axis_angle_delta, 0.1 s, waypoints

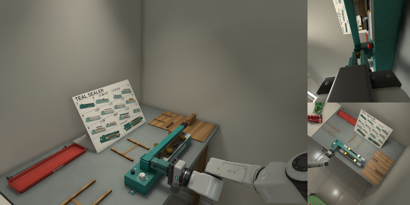R 922 201 93, 100 1 1, 1 0 -100, 13. Base. Camera 586 764 617, 49 -79 -37, -84 -54 3

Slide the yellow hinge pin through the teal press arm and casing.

position: 0.4 0.0 0.0; rotation: 0.84 0.54 0.07 0.5; gripper: 2.3
base: 0.0 0.0 0.0
